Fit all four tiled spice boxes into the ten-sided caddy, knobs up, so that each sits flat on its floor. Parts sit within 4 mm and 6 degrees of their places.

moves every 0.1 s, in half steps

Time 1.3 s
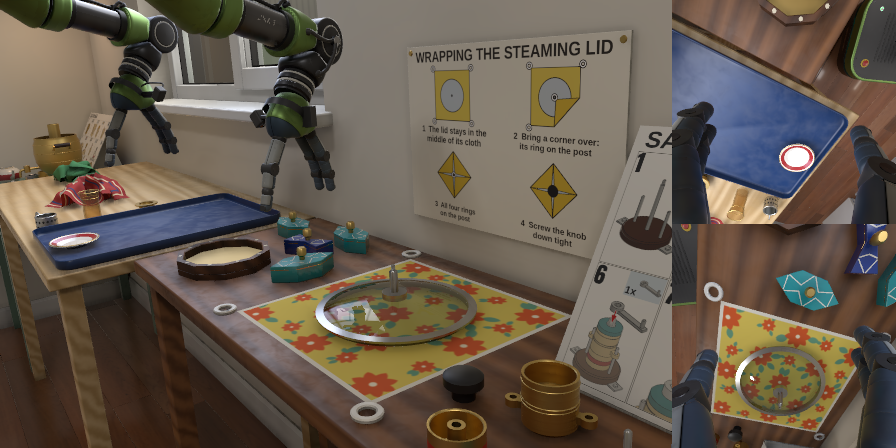C515 R479552491500600500556500583126t500425646i512574647m488574647e443466438 L396542559500600500444500417126t500575645i512426647m488426647e358455507

R498498497 L496496495t500499500i500501500m500501500
R501498502503500498500 L501498502503500498500t500491500i500509500m500509500
R506500511506500495500 L507502509508500494500t500488500i500512500m500512500
R509502515509498493500 L511504514511502491500t500489500i500511500m500511500
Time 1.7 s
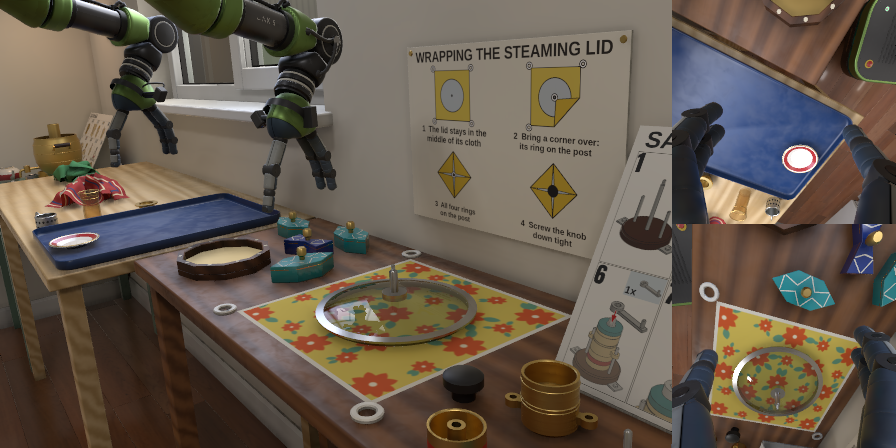C515 R480553492502600502556497583126t500425646i512574647m488574647e442466438 L397542560502600502444503418112t500566646i512436647m488436647e358455507

R509500515509492493500 L509506515514508492500t500489500i500511500m500511500
R507496512508484494500 L505508509512518493500t500489500i500511500m500511500
R507490509508474494500 L497510500511530494500t500489500i500511500m500511500
R506486508505468494500 L491510492510538497500t500489500i500511500m500511500
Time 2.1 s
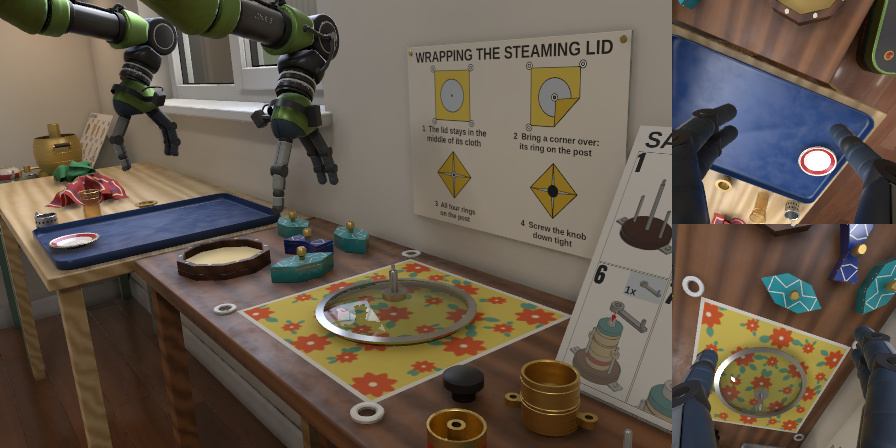C515 R482552495505600508547491588126t500425646i512574647m488574647e442467438 L398544562507599508434511426087t500553646i512448647m488448647e357459505

R505484506504462495500 L488510484512544499500t500489500i500511500m500511500
R502482506502460493500 L484508479508546501500t500489500i500511500m500511500
R501480504502460493500 L480508478507546502500t500489500i500511500m500511500
R500480503501460494500 L478508474504548505500t500489500i500512500m500512500
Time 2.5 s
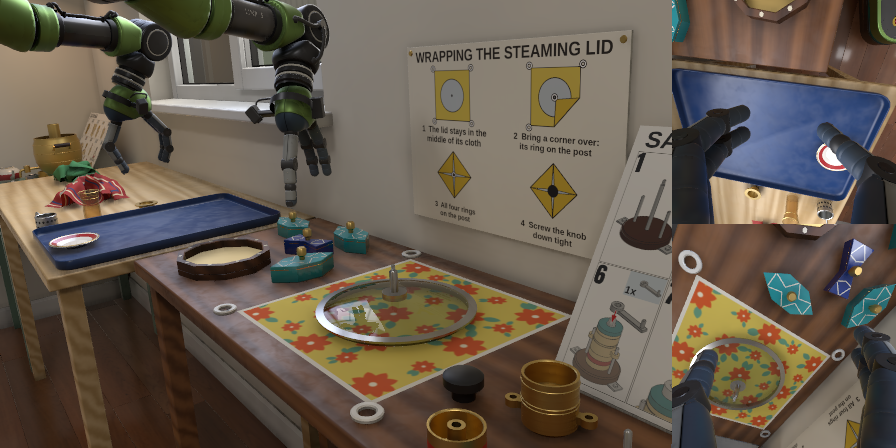C515 R482549497506599511524488596126t500425646i512574647m488574647e439469437 L396546560509599511416514447061t500540646i512461647m488461647e353468497

R498480501499460496500 L474508470503548508500t500488500i500512500m500512500
R496480498496460495500 L471508466502548509500t500488500i500512500m500512500
R496478495496460495500 L469506463499546508500t500491498i500507499m500507499
R495478494495460496500 L467506460497546510500t500496500i500504500m500504500
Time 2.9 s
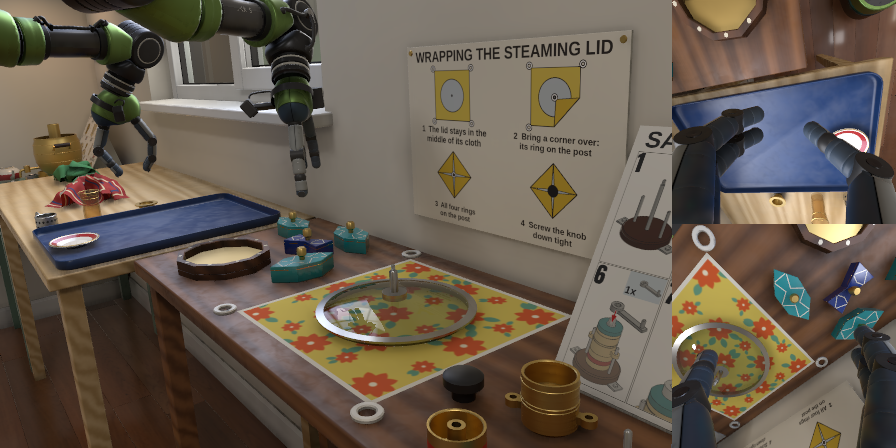C515 R482546497506599510500490599126t500425646i512574647m488574647e436472435 L391547554508599509404510474036t500527645i512473647m488473647e349475489

R494478492496460498500 L465504459496546511500t500492498i500506499m500506499
R493478491494460499500 L463504455493546511500t500485496i500512497m500512497
R492478486493460501500 L459504453490544513500t500496499i500504499m500504499
R491478485490460500500 L461504457491544512500t500506502i500497501m500497501
